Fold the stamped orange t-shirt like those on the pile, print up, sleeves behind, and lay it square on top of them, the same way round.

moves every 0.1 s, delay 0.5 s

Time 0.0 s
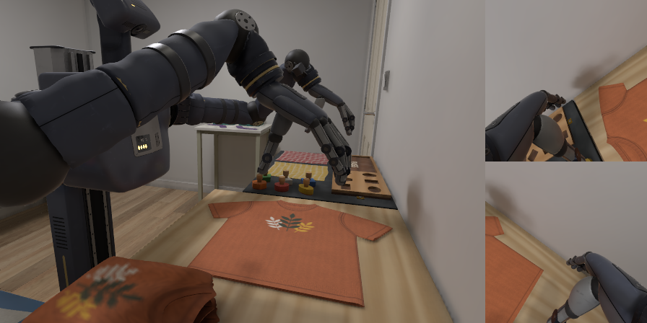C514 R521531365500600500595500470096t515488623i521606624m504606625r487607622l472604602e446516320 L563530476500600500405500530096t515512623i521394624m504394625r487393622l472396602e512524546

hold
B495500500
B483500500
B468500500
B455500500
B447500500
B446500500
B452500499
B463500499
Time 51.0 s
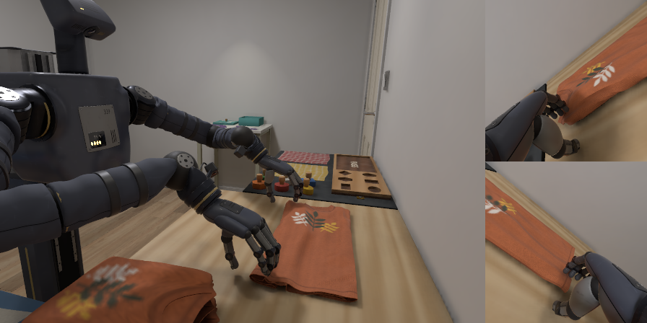C514 R504581381516599495594483471057t515511625i521583625m504583625r487584622l472586610e414542335 L531581470516599494406517530059t515489625i521416625m504416625r488416622l472414610e473549555

R500475500502500506500e509483501 L499475500501500505500e510485495
R500475500502500506500 L500475500501500505500
R499484500 L500484501
hold
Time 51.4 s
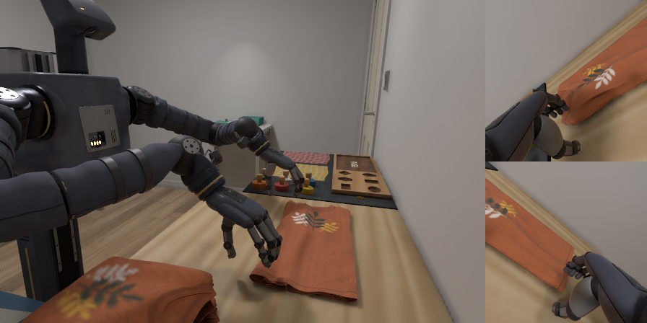C514 R503574382508600498595491470059t515510625i521584625m504584625r487585622l472586610e417538335 L531574470508600497405509530060t515490625i521416625m504415625r487415622l472413610e476545553

R500500500
hold
L500500500
hold
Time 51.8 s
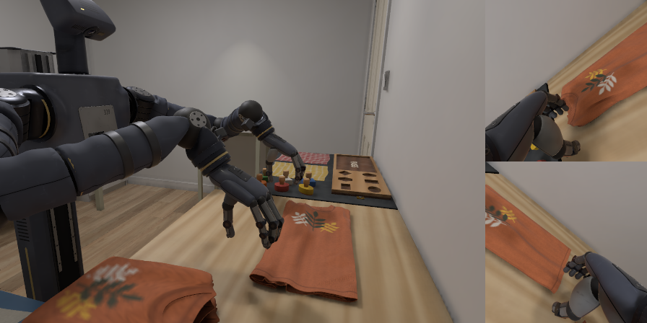C514 R503564382501600500595499470059t515510625i521584625m504584625r487585622l472586610e420532335 L531564470501600499405501530060t515490625i521416625m504415625r487415622l472413610e480540550

B504500500
B516500500
B532500501
L504503499501500501500 B545500502
B551500502
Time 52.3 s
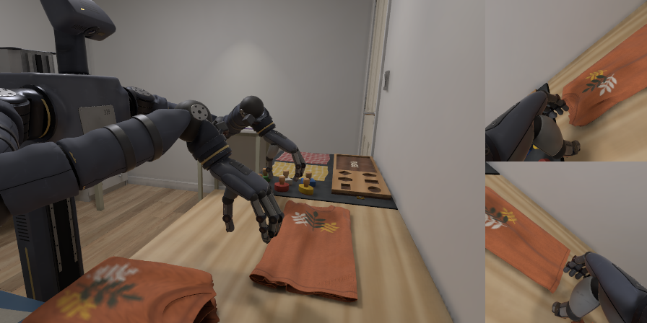C514 R503564382500600500595500470059t515510625i521584625m504584625r487585622l472586610e420532335 L531564470501600499405501530060t515490625i521416625m504415625r487415622l472413610e480540550

B550500501
B541500501
B527500501
hold
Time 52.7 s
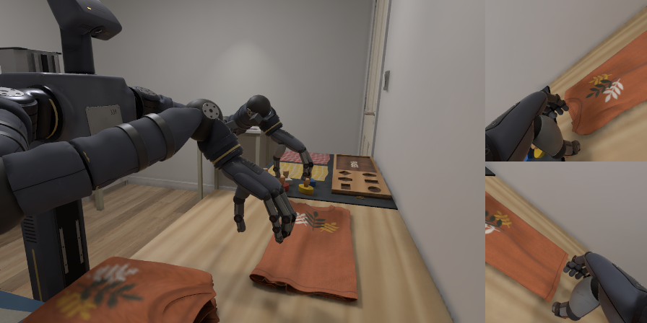C514 R514563378501600500595499470059t515510625i521584625m504584625r487585622l472586610e431532332 L542563467501600500405501530060t515490625i521416625m504415625r487415622l472413610e491540547

hold
hold
hold
hold
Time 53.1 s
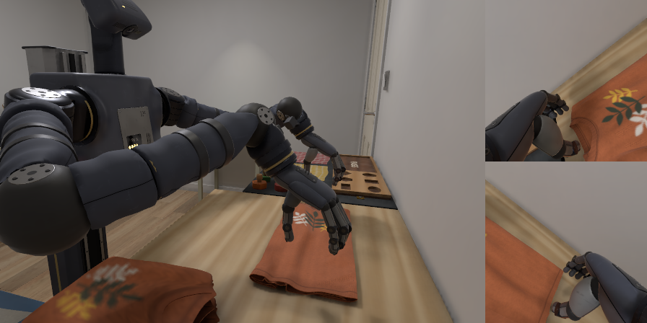C514 R532564373500600500596500470059t515510625i521584625m504584625r487585622l472586610e449532327 L559564462500600500404500530060t515490625i521416625m504415625r487415622l472413610e508540542

hold
hold
R502499503500496500500t500499500l500501500 L494499499500504500500t500501500
R507500505500492500500i500501500m500501500 L490500496500508500500i500499500r500499500
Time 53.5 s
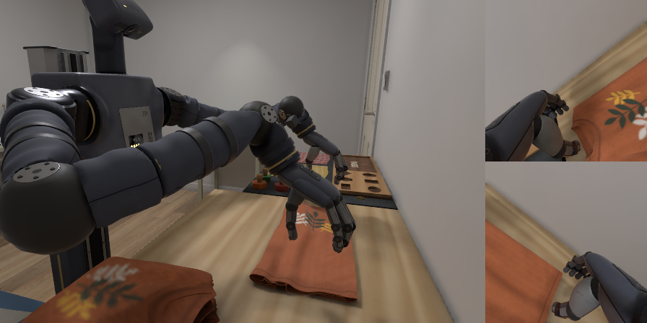C514 R531563374501600500596499471059t515510625i521584625m504584625r487585622l472586610e449532327 L559563462501600500404500529060t515490625i521416625m504415625r487415622l472413610e508540542

R510500506500490500500 L488501495500510500500
R510500507500490500500t500499500r500501500 L487500495500510500500t500501500m500499500l501499500
R510500508500489500500i500501500 L486500495500511500500
R511500508500488500500t500499500i500501500m500501500l500501500 L485500494500512500500t500501500i500499500r500499500
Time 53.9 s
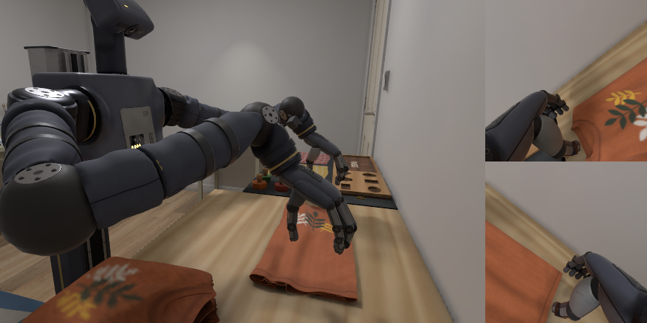C514 R532564374500600500596500473059t515510625i521584625m504584625r487585622l472587610e449532327 L558564462500600500405500532060t515490625i521416625m504415625r487415622l472413610e508540542

R512500509500487500500 L485500493500513500500m500499500
R512501509500487499500t500498500i500501500m500501500r500501500 L485501492500514500500t500502500i500499500m500499500r500499500l500499500
R511501510500486499500 L485501492500514501500i500499500r500499500
R511501510500486500500i500501500m500501500r500502500l501501500 L485501492500514501500i500499500m500499500r500499500
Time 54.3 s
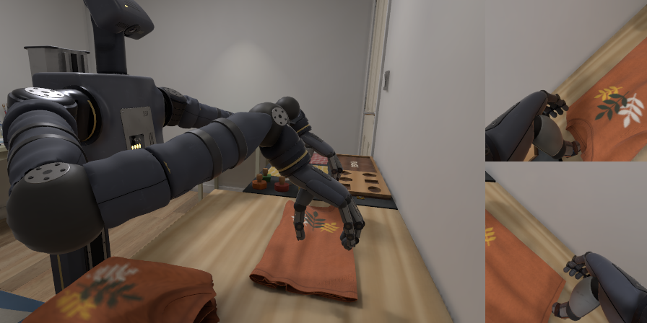C514 R536564377500600500599500488061t515509625i521585625m504585625r487586622l472587610e451532328 L552564459501600500411500546062t515491625i521415625m504415625r487415622l473411609e507540544

R511501511500486500500i500501500r500501500 L485501491500515500500r500499500
R511501512500485500500t500499500i500501500m500502500r500501500 L485502490500516500500t500501500i500499500m500499500r500499500l500498499
R510501513500484500500i500501500l500502499 L486502488499516500500m500499500r500499500
R510502513500484500500t500499500i500501500r500501500 L487502488499516501500t500501500i500498500m500498500r500499500
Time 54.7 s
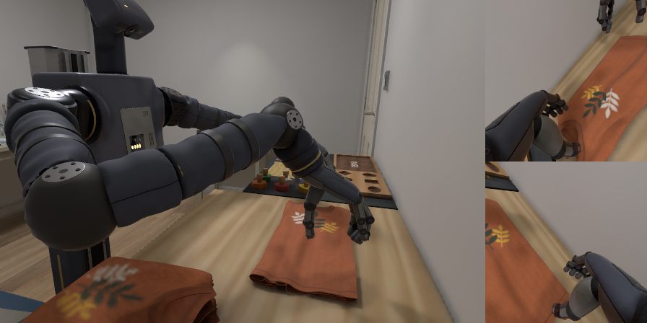C514 R542564381500600500600500508063t515507625i521586625m504586625r487586622l472589609e454532330 L546564456501600500422500563064t515493625i521414625m504414625r487414622l473411609e506540546

R509502514500485500500i500501500 L489502488500516501500i500499500r500499500l499497499
R507502514501485500500t500499500i500501500m500501500r500502500l499504499 L490502487500516500500t500501500i500499500r500499500l499496499
R506502515501484499500i500501500r500501500 L491502486500516500500r500499500
R506503515500484499500t500498500i500501500r500501500e510499510 L492502486500515500500t500502500i500499500m500499500r500499500
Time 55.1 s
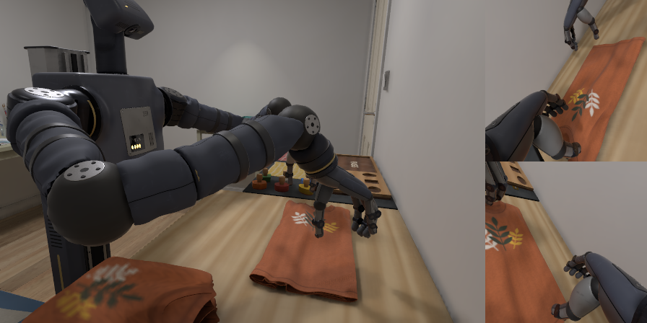C514 R546565386500600500595500530065t515507625i521587625m504587625r487588622l473588610e458533334 L540565452501600500439500579066t515493625i521413625m504413625r487412622l473412610e505541546

R505504516500485500500i500501500 L492503486500515500500r500499500
R505504515500486500500i500501500m500501500r500501500l500501500 L492505486499515500500i500499500r500499500l500499500
R505506515500486500500 L493506485499514500500r500499500
R505506515500486500500i500501500m500501500l500501500 L493506485500514500500i500499500m500499500r500499500l500499500
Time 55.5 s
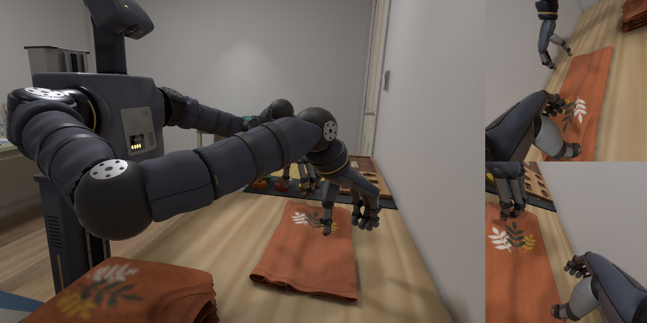C514 R550566392500600500586500551067t515506625i521588625m504588625r487589622l473590609e463534338 L535566447500600500460500592068t515494625i521412625m504412625r487411622l473410609e507542542

R505507515500486500500 L493506485500514500500
R505507515501486500500t500499500i500501500m500501500r500501500l500502499 L494507486500514500500t500501500i500499500m500499500r500499500l500498499
R504507515501487500500 L494507486500513500500
R504507514500487500500i500501500m500501500 L494507486500512500500i500499500m500499500r500499500
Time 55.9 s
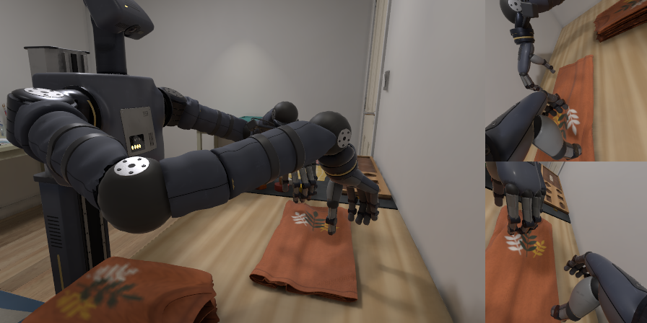C514 R552568398500600500572500569069t515504625i521589625m504589625r487590622l473591609e468534344 L532568440500600500481501598070t515496625i521411625m504411625r487410622l473409609e509544537

R504507514500488499500 L494508486500512500500e505500487
R504507513500489499500t500499500i500501500m500501500r500501500 L495508487500512500500t500501500i500499500r500499500e504501487
R504507512500489500500 L496506488499511500500
R504507512500490500500l500501500 L496506488499510500500m500499500
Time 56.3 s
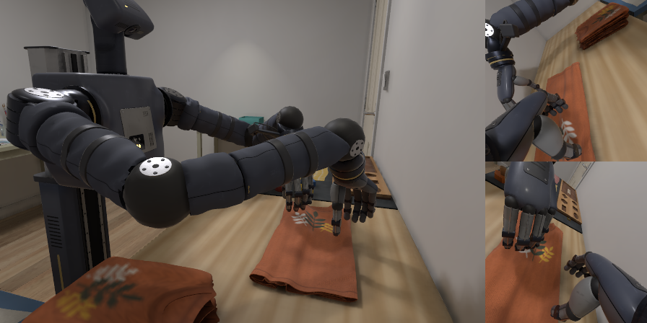C514 R555571405500600501556499583071t515504625i521590625m504590625r487590622l473592608e472535351 L529571434500600500502500600071t515496625i521410626m504410625r487410622l473408608e511546531

R503506511500491500500 L496507489500509500500
R503505509500492500500 L497506491500508500500
R502503506500495500500 L498503494500505500500
hold
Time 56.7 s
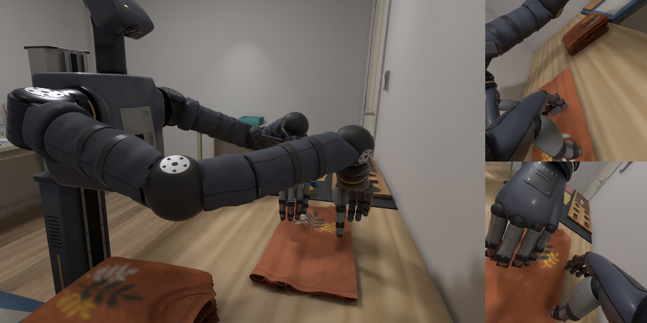C514 R557574410500600501541499591072t515503625i521591625m504591625r487591622l472593608e477536358 L527574428500600499519501598073t515497625i521409626m504409625r487409622l473407608e513547525

hold
hold
R500502499 L500501500
R500504500 L500504500
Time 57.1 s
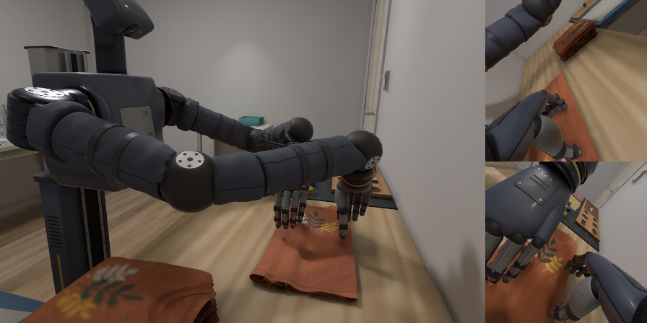C514 R558576414500600501530499595073t515503625i521591625m504591625r487591622l472594608e480536364 L525576425500600499530501595073t515497625i521409626m504409625r487409622l473407608e513548520

R499506500 L500506500
R499507500 L500507500
R499508500 L500508500
R500508500 L499509500
R500508500 L499509500
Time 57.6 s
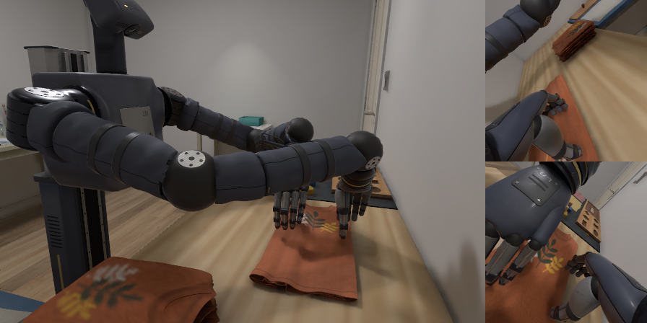C514 R558577414500600501530499595073t515503625i521591625m504591625r487591622l472594608e480536364 L525577425500600499530501595073t515497625i521409626m504409625r487409622l473407608e513548520

R500508500 L500508500
R499508500 L500508500
R499508500 L500507500
R500507500 L500506500
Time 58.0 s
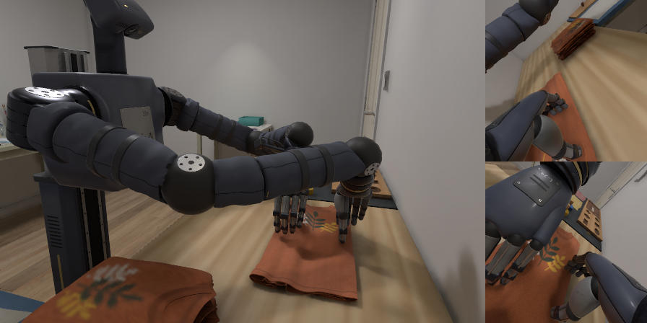C514 R558580414500600501530499595073t515503625i521591625m504591625r487591622l472594608e479538365 L525580425500600499530501595073t515497625i521409626m504409625r487409622l473407608e512550520

R500505500t501499499 L500505500
R500503500
L500503500t501501499
Ri500501500m501501500
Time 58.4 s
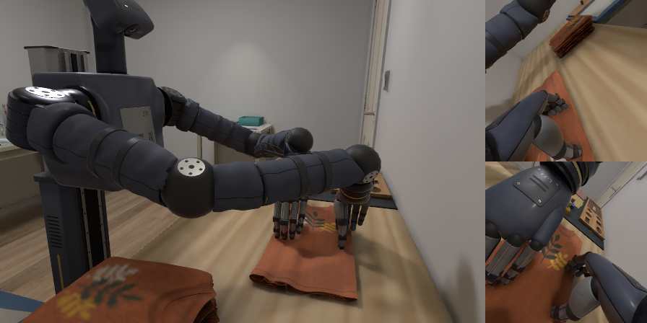C514 R558583414500600501530499595073t515503625i521591625m504591625r487591622l472594608e479539365 L525583425500600499530501595073t515497625i521409626m504409625r487409622l473407608e512551520

hold
Rt500503500m501500500r500497500l500497501 Lt500498500r500503500l500502501
Ri500498500m500498500r500498500l500498501 Lt500493501i500503500m500502500r500506500l500505501
Rt500506501m500499500r500495500l500495501 L500502501t501488501i500505500m500503500
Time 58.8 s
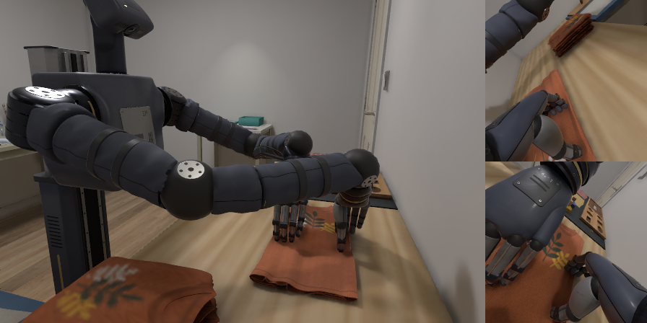C514 R558585414500600501530499595073t515502624i521591625m504591625r487591622l472594608e479540365 L525585425500600499530501595074t515498625i521409626m504409625r487409622l473407608e511552521

Rt500510501i500496500m500498500r500496500l500496501 Lt501488500i499506500m500504500r500504500l500504501
Rt500508501m500498500r500496500l500496501 Lt501492500i500504500r500503500l500502500
Rt501507500 Lt500495500i500503500m500504500r500504500l500504500
Rt501510499i500495500m500496500r500498500l500498500 Li500503500m500504500r500505500l500505500
Rt501514499i499493500m500495500r500498500l500498500 Lt500498500i500502500
